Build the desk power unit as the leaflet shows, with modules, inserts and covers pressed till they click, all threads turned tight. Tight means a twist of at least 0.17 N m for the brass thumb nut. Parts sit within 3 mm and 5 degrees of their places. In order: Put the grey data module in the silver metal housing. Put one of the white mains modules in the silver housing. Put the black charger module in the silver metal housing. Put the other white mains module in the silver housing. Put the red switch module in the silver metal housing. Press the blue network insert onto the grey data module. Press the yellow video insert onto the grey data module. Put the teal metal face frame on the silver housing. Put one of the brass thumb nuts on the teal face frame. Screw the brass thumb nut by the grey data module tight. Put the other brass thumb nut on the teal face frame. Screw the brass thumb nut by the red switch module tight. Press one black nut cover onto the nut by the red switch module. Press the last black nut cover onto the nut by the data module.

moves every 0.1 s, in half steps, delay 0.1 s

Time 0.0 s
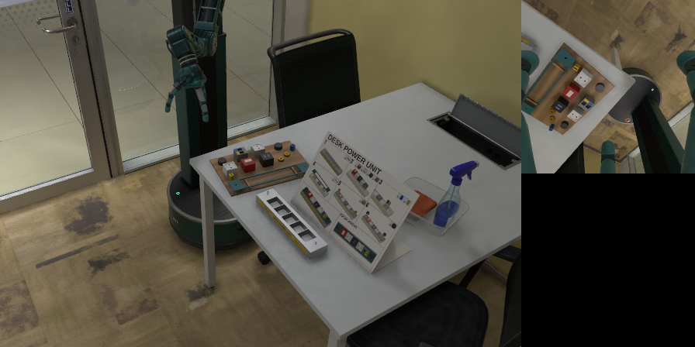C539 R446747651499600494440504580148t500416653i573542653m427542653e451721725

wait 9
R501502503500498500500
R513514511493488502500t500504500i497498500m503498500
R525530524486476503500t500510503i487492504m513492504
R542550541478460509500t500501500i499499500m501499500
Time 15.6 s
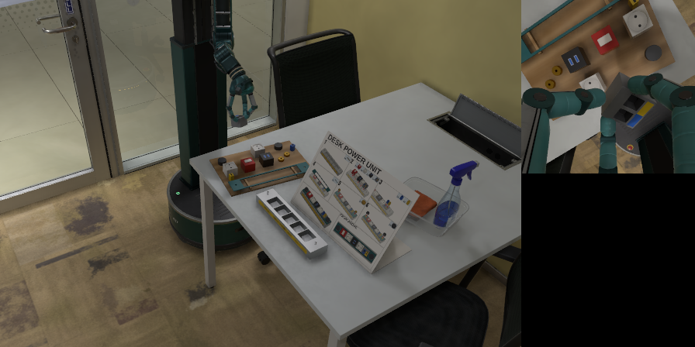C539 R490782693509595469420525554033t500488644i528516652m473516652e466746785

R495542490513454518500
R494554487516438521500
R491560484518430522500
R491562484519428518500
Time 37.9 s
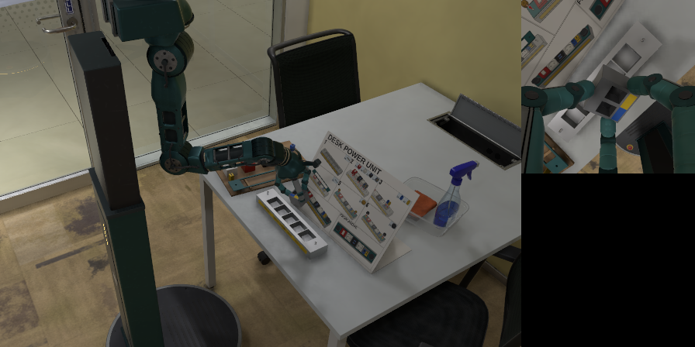C539 R536782583532595501430524432042t500475650i527516652m472516652e441746579

Ri467492485m534492484 B506500511
Ri467492485m534492484 B504500508
Ri467493485m534493485
R500500500i467493485m533493485
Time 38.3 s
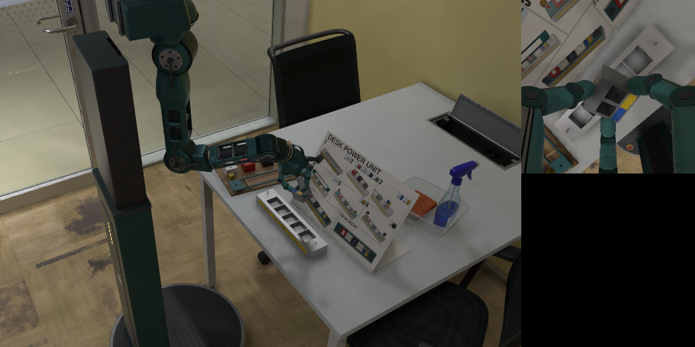C539 R538782587532595502433524430042t500475650i527516652m472516651e444746580

Ri467493485m534493485
Ri467493484m534492484
Ri467493484m534492484
Ri467493485m534493485
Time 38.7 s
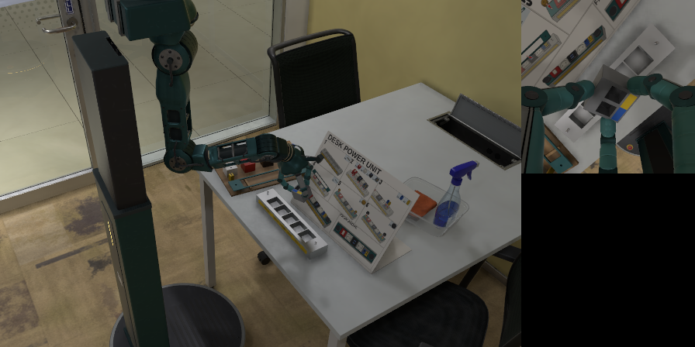C539 R538782588532595503433524430042t500475650i527516652m472516652e444746580

Ri467493486m533493485
Ri467493485m533493484
Ri467493485m534492484
Ri467493485m534492484
Ri467493485m533493484
Ri467493485m533493484
R500498500i467493485m533493484e502508500
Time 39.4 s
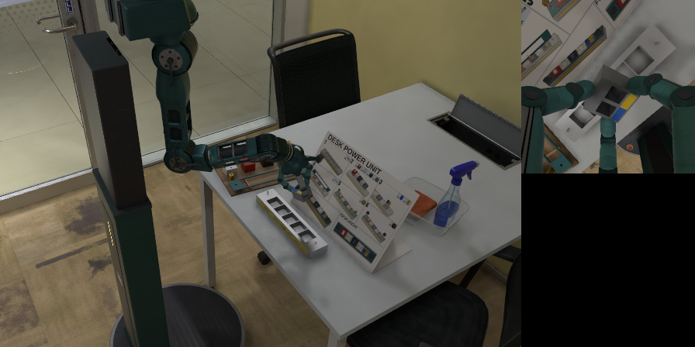C539 R538782588532595503433524430042t500475650i527516651m472516651e444746580

Ri467493485m534492484e504518499
Ri467493485m534492485e508526500
Ri467493485m533493485e510530500
Ri467493485m533493485e513536498
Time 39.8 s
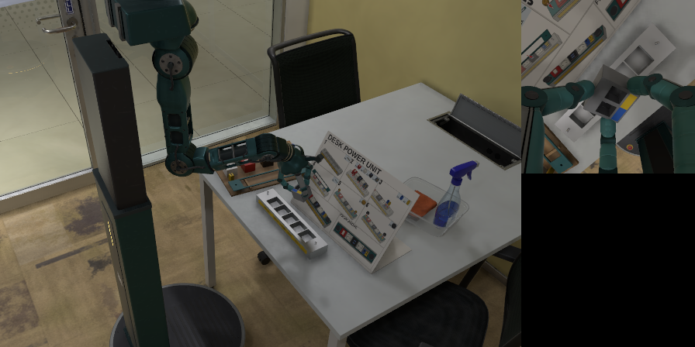C539 R538782588532595503433524430042t500475650i527516651m472516651e444749580

Ri467493485m533493485e515540499
Rt500509496i467493485m534492485e516540499
Ri467493485m534492485e519540498
Ri467493485m533493485e519538498
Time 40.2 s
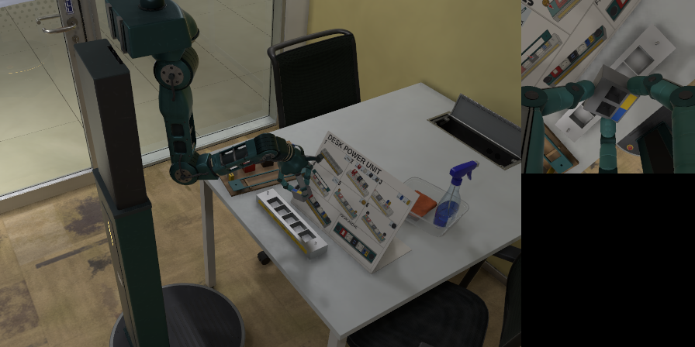C539 R538782588532595503433524430042t500475650i527516651m472516651e447757580

Ri467493485m533493485e519536498
Ri467493485m534493485e517530497
Ri467493485m534492485e515526499
R500502500i467493485m534492485
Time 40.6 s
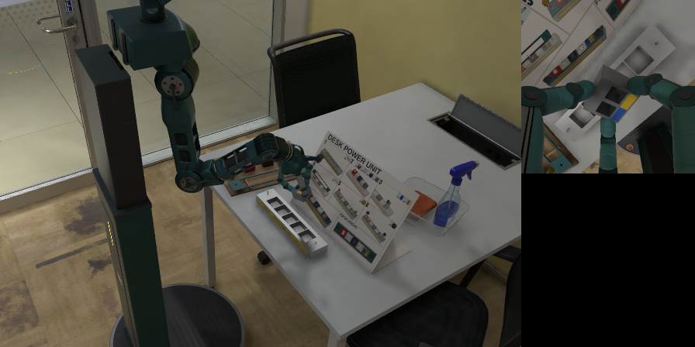C539 R538782588532595503433524430042t500475650i527516651m472516651e451764580

Ri467493485m533493485e506512499
Ri467493485m533493485
R500500500i467493485m534493485
Ri467493485m534492485
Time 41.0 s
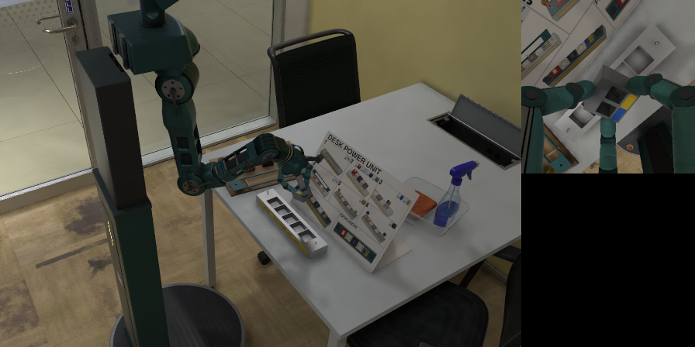C539 R538782588532595503433524430042t500475650i527516651m472516651e452767580

Ri467493485m534493485
Ri467493485m533493485
R503506496500502502500i467493485m533493485
R508520489500506508500i467493485m534493485
R514538478501510515500i467493485m534492485
R521558465502516523500i467493485m534493485
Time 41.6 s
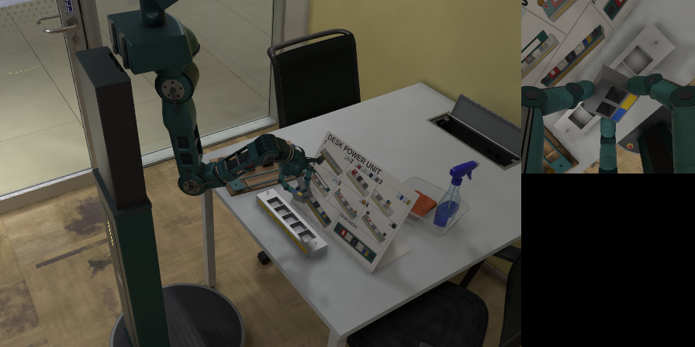C539 R539784587529596502431523431042t500475650i527516651m472516651e453767579

R524572458501520527500i467493485m533493485
R527578454499520528500i467493485m533493485
R524572458499520526500i467493485m534493485
R519554467498516520500i467493485m534492485
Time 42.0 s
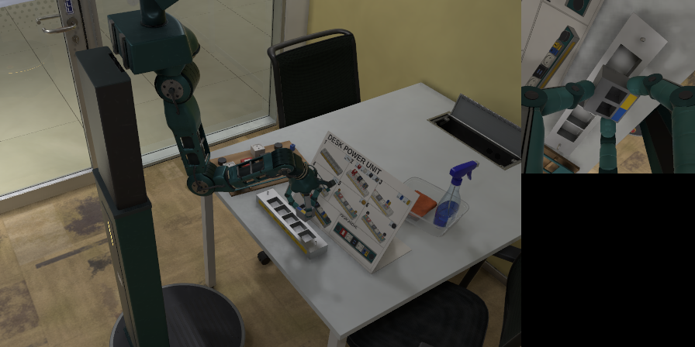C539 R543798578511599500420509441042t500475650i527516651m472516651e461766578

R512534480497510514500i467493485m534493485
R504516491i467493485m533493485
Ri467493485m533493485
Ri467493485m534493485
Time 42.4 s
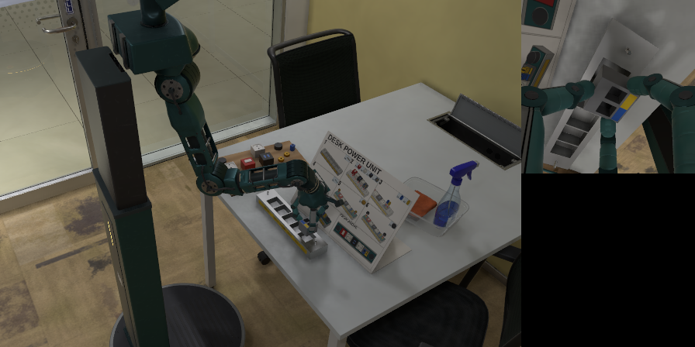C539 R546807573499600499415499448042t500475650i527516651m472516651e468764576

Ri467493485m534492485
R500502500i467493485m533493485
R502506500i467493485m533493485
R502512500i467493485m533493485
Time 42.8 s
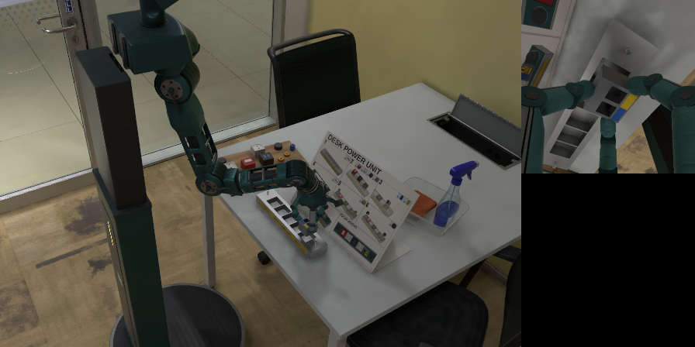C539 R545807573500600498415499448042t500475650i527516651m472516651e467764576

R500520502500500498500i467493485m534493485
R500522502i467493485m534493485
R498518500i467493485m533493485
R500510500i467493485m533493485
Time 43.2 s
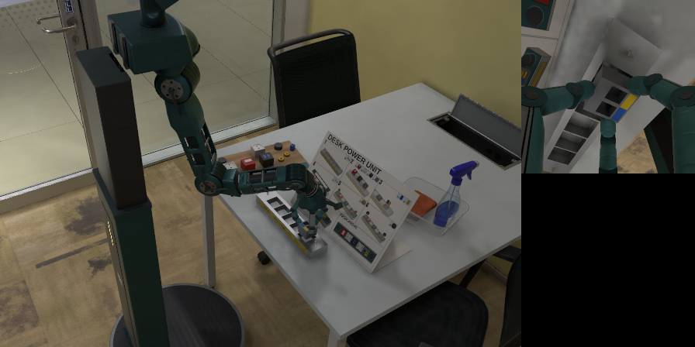C539 R546811574500600498415500448042t500475650i527516651m472516651e466765577

Ri467493485m533493485
Ri467493485m534493485
Ri467493485m534493485
Ri467493485m533493485
Ri467493485m533493485
R500502498i467493485m533493485
R500504498i467493485m534493485
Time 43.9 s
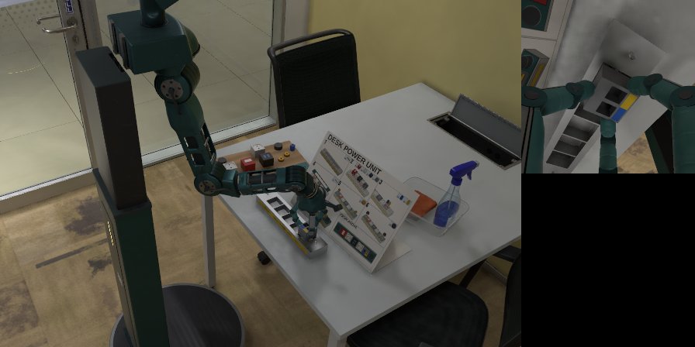C539 R546812574501600499415500448042t500475650i527516651m472516651e466765577

R500508500i467493485m534493485
R500510500i467493485m533493485
R500510500i467493485m533493485
R500512500i467493485m533493485
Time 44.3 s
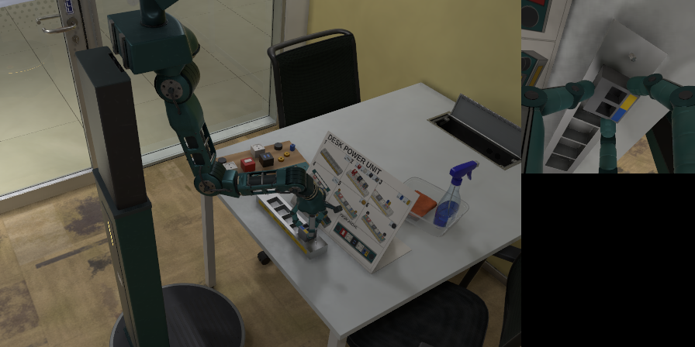C539 R546813574501600499415500448042t500475650i527516651m472516651e466765577

R500512498i467493485m533493485
R500516498i467493486m533493486
R500520498502500502500i468494486m533493485
R502500498500500500500i469494487m534492485
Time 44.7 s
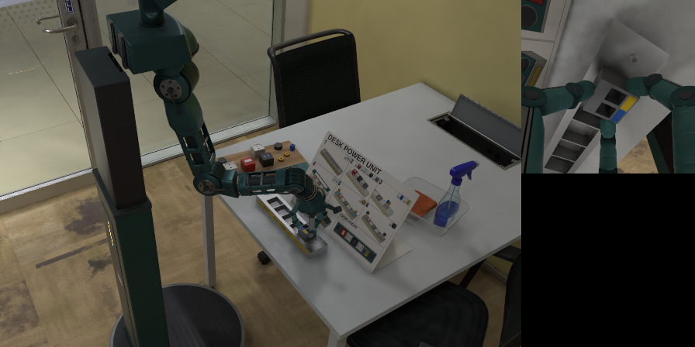C539 R546814574501600498415500448042t500476650i526515650m472516651e466765577

Ri469494487m534492485
R502502498502500500500i467493486m535491483
Ri464491483m534492485
Ri466492485m534492485
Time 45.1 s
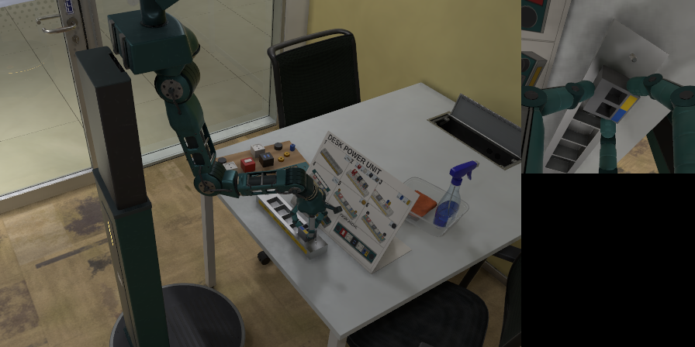C539 R546814574501600499414500448042t500476650i527516651m472516651e466765577

Ri468494487m534493486
R500504498500500502500t500512495i461489480m541488478
R500508498t500514494i459487478m543486476
R500512498t500515493i459487477m543486475
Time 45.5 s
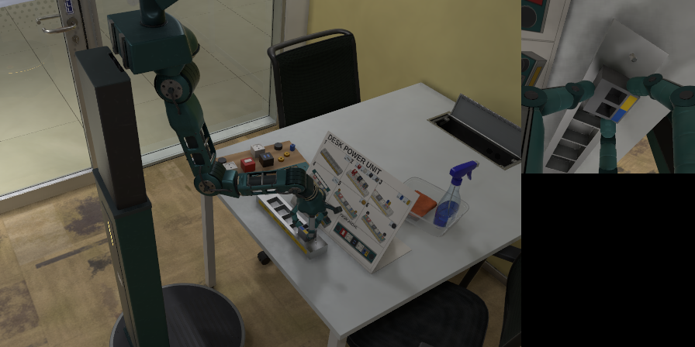C539 R546814574500600499414499448042t500476649i527515651m472516651e466765577

R500514498i460488479m540488479
R500518498i462489481m540488479
R500522498i463490482m540488479
R500526498t500520490i467481481
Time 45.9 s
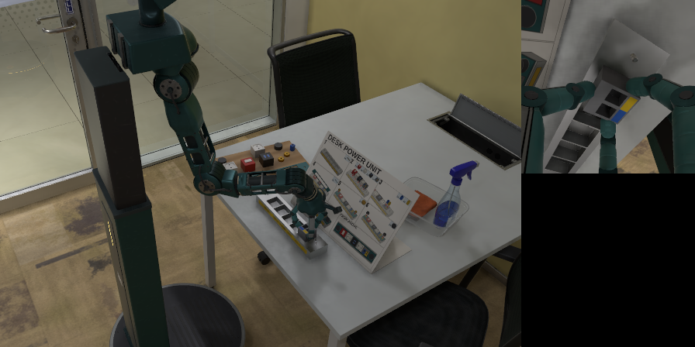C539 R546815574501600498414500449041t500476649i526515650m472516651e466765577

R501530496
R503522496
R500518498
R500520498
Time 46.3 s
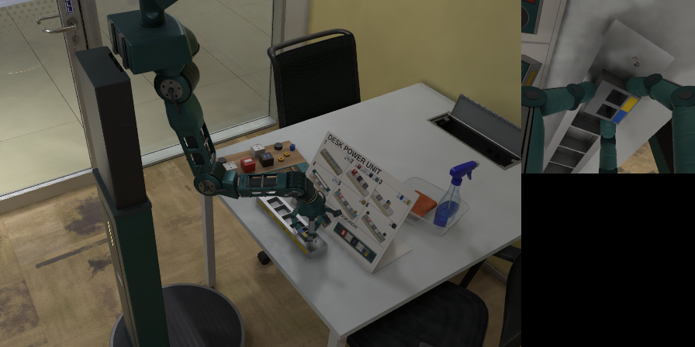C539 R546817574500600499414499448041t500477649i526515650m472516651e466765577

R500524498
R500526498
R500520498
hold
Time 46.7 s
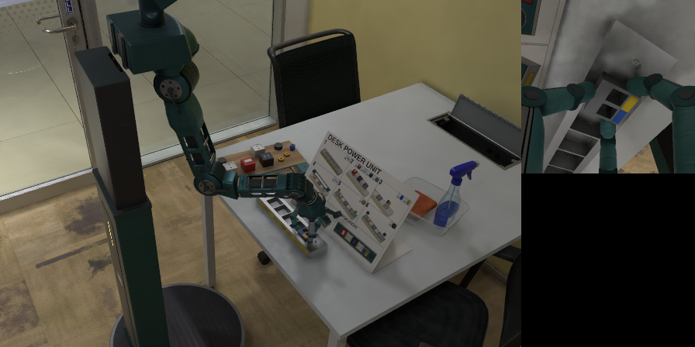C539 R546819574500600499414499448041t500477649i527515650m472516650e466765577

hold
R504502501500500500500
hold
hold
